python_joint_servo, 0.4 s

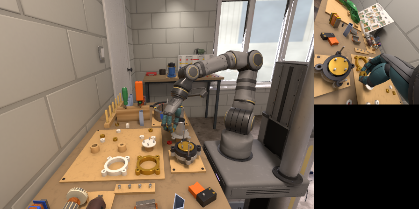R joints -49 -31 -33 128 0 45 -28, 362 98 109, 1 0 -100, 74 68 0, 12, tips 13 27 104, 20 50 105, 5 52 105. Torso joints 427. Base. Camera 418 614 383, -1 -94 -33, -100 2 -3
arm.servo_j([-0.860, -0.545, -0.581, 2.232, -0.008, 0.785, -0.481])
arm.gripper.move(0.012)
arm.move_thumb(0.013, 0.027, 0.104)
arm.move_index(0.020, 0.050, 0.105)
arm.move_middle(0.005, 0.052, 0.105)
torso.move(0.427)
base.move(0.000, 0.000, 0.000)

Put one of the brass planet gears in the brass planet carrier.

arm.servo_j([-0.798, -0.691, -0.370, 2.338, -0.033, 0.850, -0.338])
arm.gripper.move(0.000)
arm.move_thumb(0.014, 0.037, 0.101)
arm.move_index(0.019, 0.046, 0.104)
arm.move_middle(0.005, 0.046, 0.103)
